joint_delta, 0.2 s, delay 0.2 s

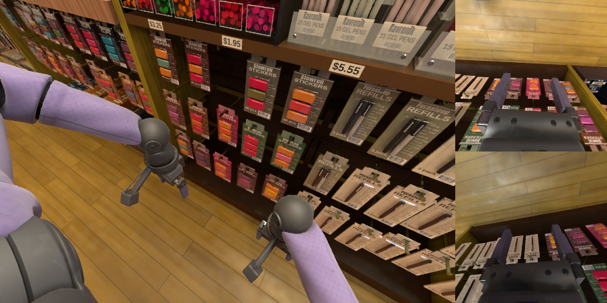R joints 50 -1 -53 86 22 -103 55, 375 40 444, 0 0 -100, 0 100 0, 68. L joints -16 106 0 118 82 -49 37, 326 314 511, 1 0 -100, 0 100 0, 68. Torso joints 24. Camera 201 49 934, 53 40 -75, 59 -80 0

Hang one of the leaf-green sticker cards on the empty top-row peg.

R483552519555515489483500 L696499329575366525601500
